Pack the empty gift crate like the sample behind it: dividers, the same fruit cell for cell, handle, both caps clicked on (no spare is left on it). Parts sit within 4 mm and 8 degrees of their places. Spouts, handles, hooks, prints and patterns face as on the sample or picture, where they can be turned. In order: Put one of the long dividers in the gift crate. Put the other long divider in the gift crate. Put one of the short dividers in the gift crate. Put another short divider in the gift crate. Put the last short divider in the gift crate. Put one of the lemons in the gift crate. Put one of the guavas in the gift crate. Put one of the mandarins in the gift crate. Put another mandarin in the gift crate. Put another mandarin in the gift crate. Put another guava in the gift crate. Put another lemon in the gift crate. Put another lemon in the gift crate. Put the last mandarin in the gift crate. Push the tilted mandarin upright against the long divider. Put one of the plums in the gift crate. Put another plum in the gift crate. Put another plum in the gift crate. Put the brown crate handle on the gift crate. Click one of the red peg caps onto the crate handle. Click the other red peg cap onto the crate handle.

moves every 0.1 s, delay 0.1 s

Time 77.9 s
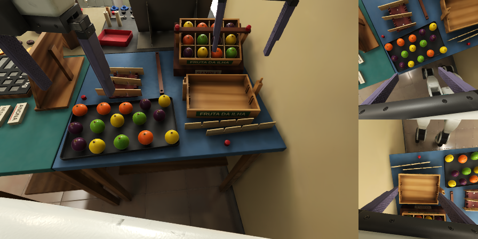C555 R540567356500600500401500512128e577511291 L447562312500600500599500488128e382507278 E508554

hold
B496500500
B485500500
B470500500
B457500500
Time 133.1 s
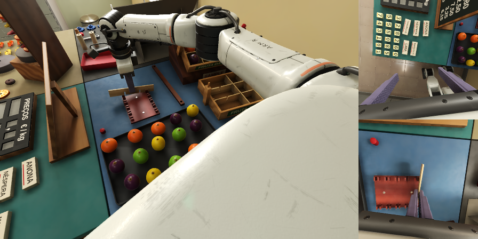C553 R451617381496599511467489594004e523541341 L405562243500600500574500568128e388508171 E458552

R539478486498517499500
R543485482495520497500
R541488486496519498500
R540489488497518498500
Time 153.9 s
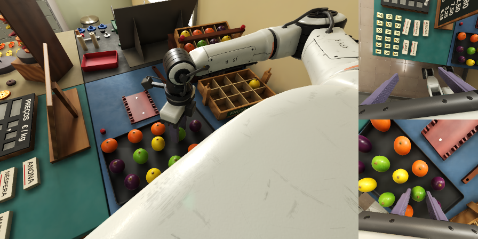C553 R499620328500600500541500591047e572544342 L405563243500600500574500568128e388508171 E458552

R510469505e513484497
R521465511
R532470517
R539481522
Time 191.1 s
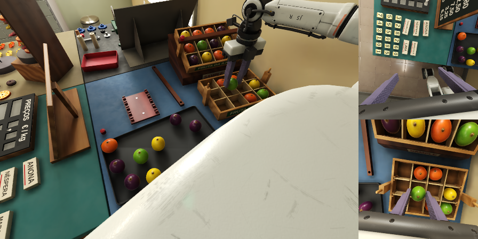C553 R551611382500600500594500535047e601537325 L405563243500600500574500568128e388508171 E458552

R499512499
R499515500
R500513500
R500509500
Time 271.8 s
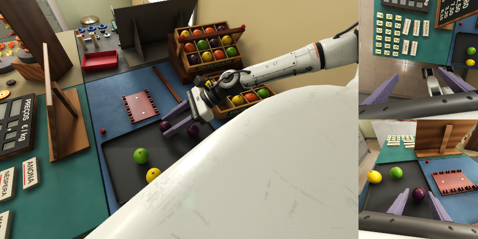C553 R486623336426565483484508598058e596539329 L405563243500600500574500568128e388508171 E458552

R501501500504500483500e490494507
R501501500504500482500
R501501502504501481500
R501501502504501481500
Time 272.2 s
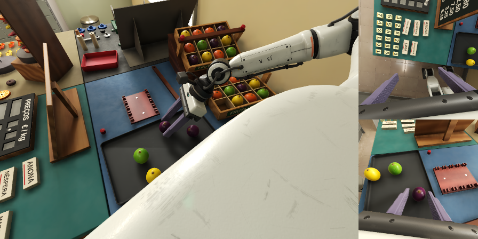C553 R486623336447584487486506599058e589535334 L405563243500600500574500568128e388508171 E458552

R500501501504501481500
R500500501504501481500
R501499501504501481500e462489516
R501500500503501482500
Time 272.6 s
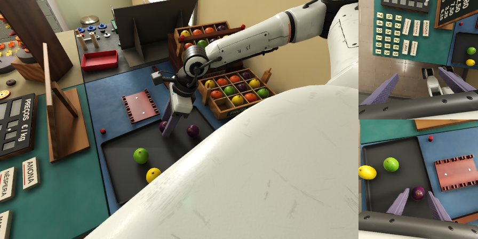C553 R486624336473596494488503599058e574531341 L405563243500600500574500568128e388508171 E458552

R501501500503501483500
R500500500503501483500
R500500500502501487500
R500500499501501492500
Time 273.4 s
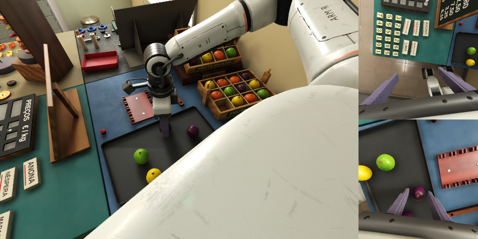C553 R486624336500600499490501600058e555527345 L405564243500600500574500568128e388509171 E458552

hold
R500500499500500500500
hold
R500500500
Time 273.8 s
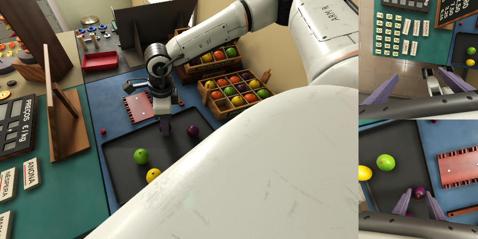C553 R486624336500600500490500600044e555527345 L405564243500600500574500568128e388509171 E458552

R500496500
R501491500
R506486503
R514482506
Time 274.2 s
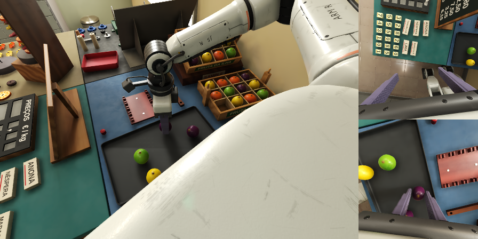C553 R488621337500600499490501600043e557526345 L405564243500600500574500568128e388509171 E458552

R525481511
R535483515
R541484517
R543485518
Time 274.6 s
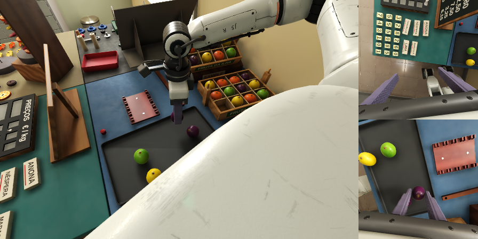C553 R502613343499600500490500600043e575526341 L405564243500600500574500568128e388509171 E458552

R543486519
R543486519
R543486519
R543486519
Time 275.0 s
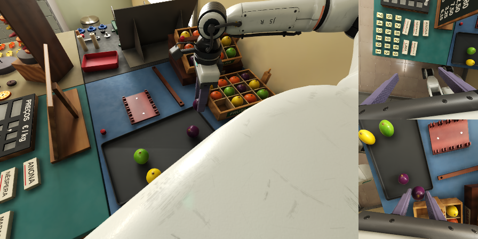C553 R521606352499600499490501600043e594532331 L405564243500600500574500568128e388509171 E458552

R543489519
R543494519
R535507516e516515482
R524521510e510512488
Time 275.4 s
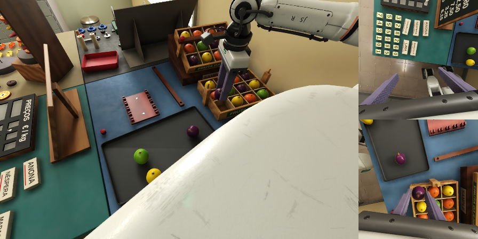C553 R539604360499600499490501600043e604538322 L405563243500600500574500568128e388508171 E458552

R513523506e505506494
R505516503
R500508500
hold
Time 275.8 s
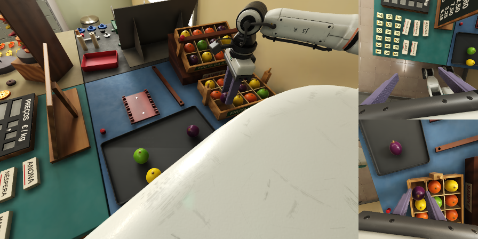C553 R543612361500600499490501600043e605539320 L405563243500600500574500568128e388508171 E458552

R500500500
hold
R500500500
R500504500
R500510501501500499500
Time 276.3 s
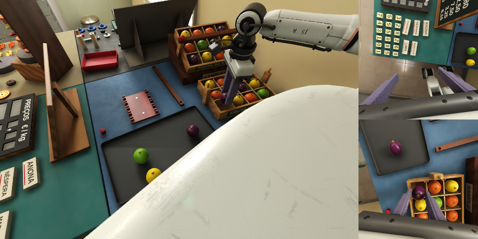C553 R542612361500600499490500600043e605539320 L405563243500600500574500568128e388508171 E458552

R500513501
R499513500
R500509500
hold
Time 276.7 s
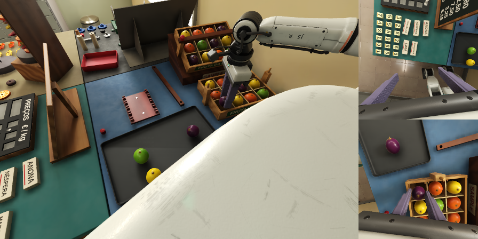C553 R542617361501600500490500600043e605539321 L405563243500600500574500568128e388508171 E458552

hold
R500500500500500501515
hold
R500499500500500500500
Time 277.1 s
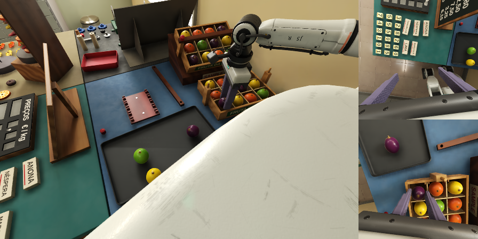C553 R543618361500600500490500600043e605539321 L405563243500600500574500568128e388508171 E458552

hold
hold
hold
hold
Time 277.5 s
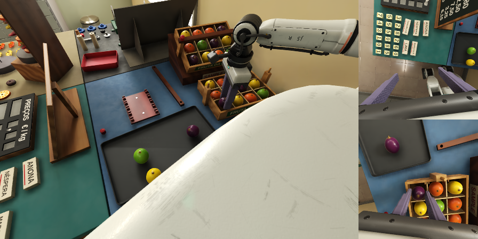C553 R543618361500600500490500600045e605539321 L405563243500600500574500568128e388508171 E458552

hold
hold
R500496500
R499491500
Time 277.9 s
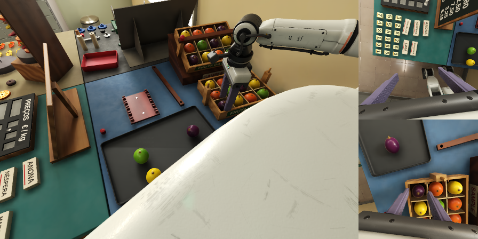C553 R543617361500600500490500600058e605539321 L405563243500600500574500568128e388508171 E458552

R494486495500499499500
R488482488500497497500
R479486480501495495500
R471495473501493494500
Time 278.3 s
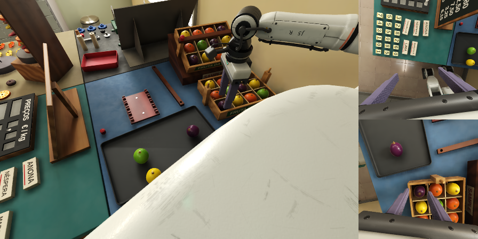C553 R538611358503600501487499599058e602537324 L405563243500600500574500568128e388508171 E458552

R467500470501492493500
R466502470501492493500
R466502470501492493500e456480528
R467502470501491493500e449480526
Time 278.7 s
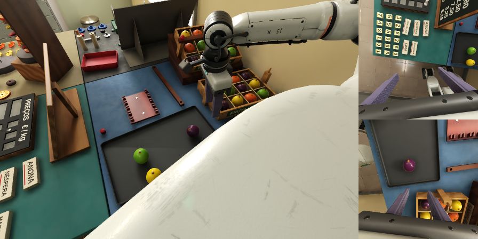C553 R524611344514599504475499597058e585529336 L405563243500600500574500568128e388508171 E458552

R470505473501492494500e450485521
R475510477501494496500
R484511486500497498500
R494511494
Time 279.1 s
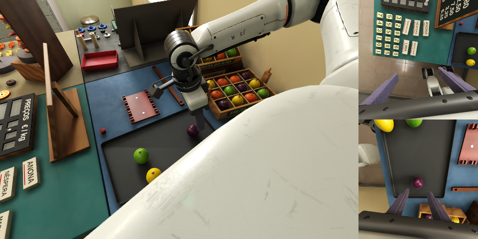C553 R512614333522597509465500594058e566525343 L405563243500600500574500568128e388508171 E458552

R499507499
hold
R500500500500500500500
hold
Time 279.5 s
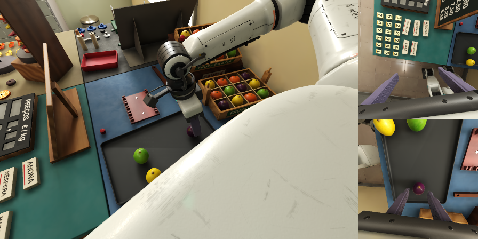C553 R511616332522597508465500594058e565525343 L405563243500600500574500568128e388508171 E458552

hold
R500503501
R500507501
R500512500
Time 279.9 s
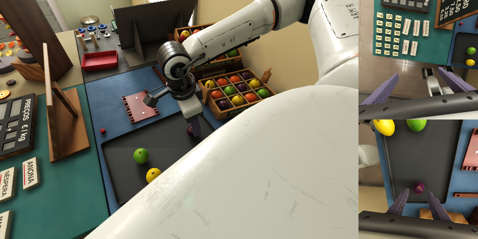C553 R511617333522597508465500594058e565526344 L405563243500600500574500568128e388508171 E458552

R500517499
R500516500
R500511500
R500505500
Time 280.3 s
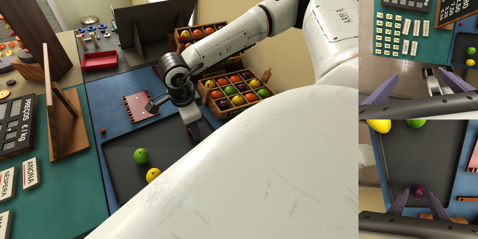C553 R511623333522597508465500594058e563529344 L405563243500600500574500568128e388508171 E458552

R500502500
hold
hold
R500499500500500500484
hold
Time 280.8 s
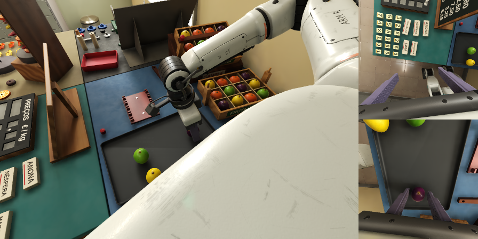C553 R511624333522597508465500594058e563529344 L405563243500600500574500568128e388508171 E458552

R500500500
hold
hold
R500496500
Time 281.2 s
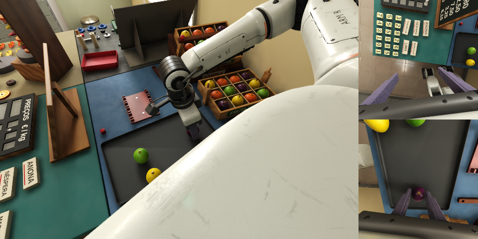C553 R511624333522597508465500594043e563529344 L405563243500600500574500568128e388508171 E458552

R500491500
R500490501499500504500
R501492502497500508500
R501494503495499512500
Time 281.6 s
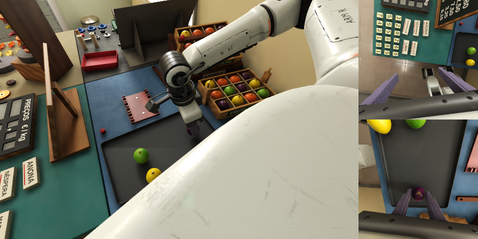C553 R511621333518598507465500594043e570528343 L405563243500600500574500568128e388508171 E458552

R501496503494500515500
R501497503494500517500
R501498503494500517500
R502500503494500516500
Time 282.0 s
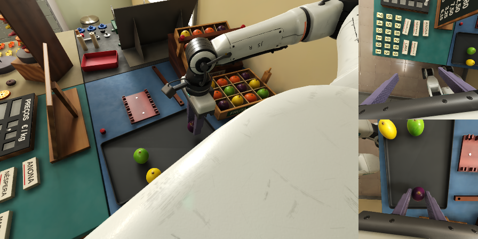C553 R512619334495600498464500593043e590533333 L405563243500600500574500568128e388508171 E458552

R502500503494500516500
R501500504494500517500
R501501504494500516500
R501503503495500515500
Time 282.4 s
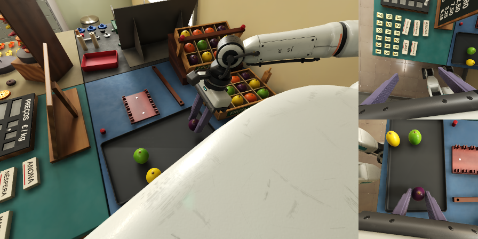C553 R512619336470595488464500593043e604538322 L405563243500600500574500568128e388508171 E458552

R501504503496500513500
R501506502497500508500
R501507501498500504500
R500507500
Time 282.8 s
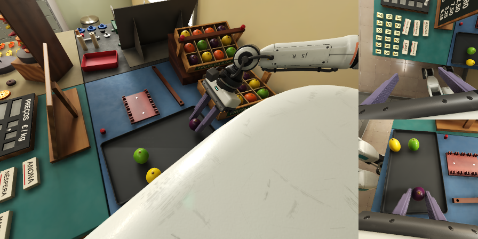C553 R513621337455587483464500593043e608539318 L405563243500600500574500568128e388508171 E458552

R500507500
R500505500500500500500
hold
hold
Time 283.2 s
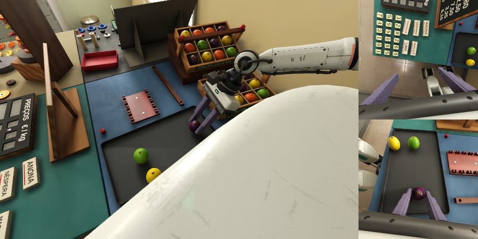C553 R513624337454587482464500593043e607539318 L405563243500600500574500568128e388508171 E458552

R500500500500500500508
hold
hold
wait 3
R500499500
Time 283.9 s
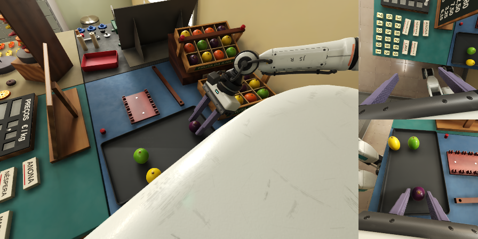C553 R513624337454587482464500593051e607539318 L405563243500600500574500568128e388508171 E458552

R500494500
R500487500
R498477502501503499500
R496466505501508499500
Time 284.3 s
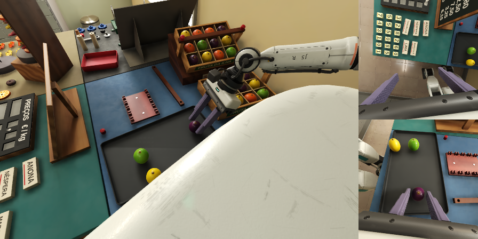C553 R513620337454587483465500594051e609540316 L405563243500600500574500568128e388508171 E458552

R491466510501512498500
R486472516501515496500
R480482522501517496500
R477491525501518496500
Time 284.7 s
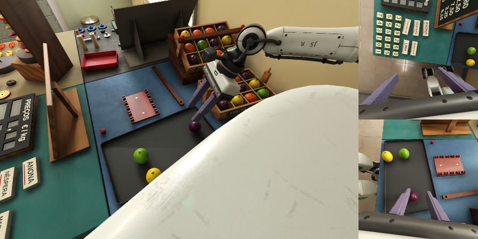C553 R508606343455589494484499599051e606538320 L405563243500600500574500568128e388508171 E458552

R476499526501518496500
R476504527501518496500
R477506528501518496500
R479507529501518496500e466488523
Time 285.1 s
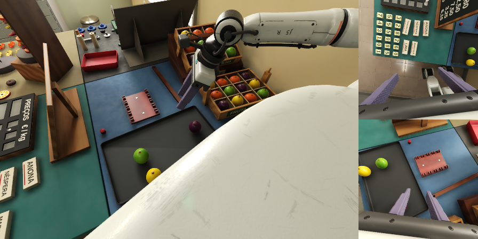C553 R497606354462592507512498599051e593534332 L405563243500600500574500568128e388508171 E458552

R481507529500518496500
R482507530500519496500
R485509531500518496500
R487508533499518496500
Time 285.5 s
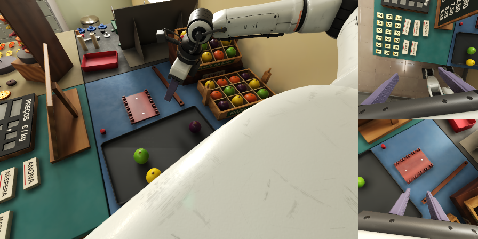C553 R488610368471594516539496592051e577531340 L405563243500600500574500568128e388508171 E458552

R489507533499518496500
R491507533499518496500
R493508534499518496500
R495507535499518497500
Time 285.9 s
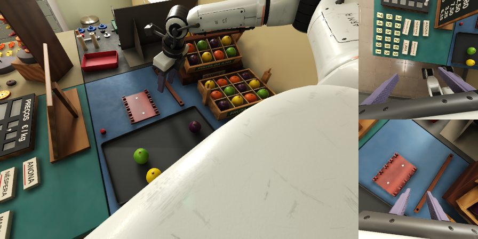C553 R484613383483596520563495578051e562530345 L405563243500600500574500568128e388508171 E458552

R496507534498518497500e465500505
R497508534498518497500
R496510535498516497500
R496514534498514497500
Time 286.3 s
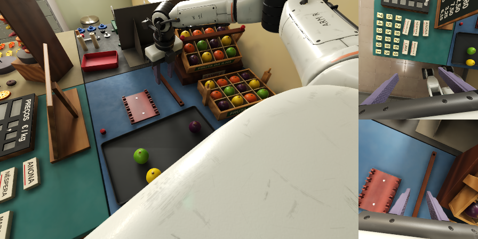C553 R482617398493598519581494558051e545533346 L405563243500600500574500568128e388508171 E458552

R497515524500509498500
R499514512
R501508505
R500503502
